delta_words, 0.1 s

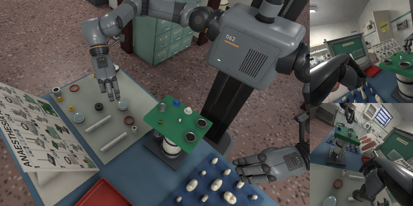R -115 552 500, 10 99 -10, 26 -12 -96, 56, tips 17 10 123, 27 83 124, 6 83 125, -13 40 66. L 260 487 202, -55 82 15, 77 44 46, 0, tips 16 -38 123, 24 -49 124, 6 -50 124, -13 -51 121. Base. Camera 723, 6 77 63, 100 -7 0

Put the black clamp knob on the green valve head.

R left 34 down 22 away 18 tipaway 3 cw 8 tipleft 2 open 1t500500500i500500500m500500500r500500500 L right 0t500497499i500498500m500500499r499499500 B500500500
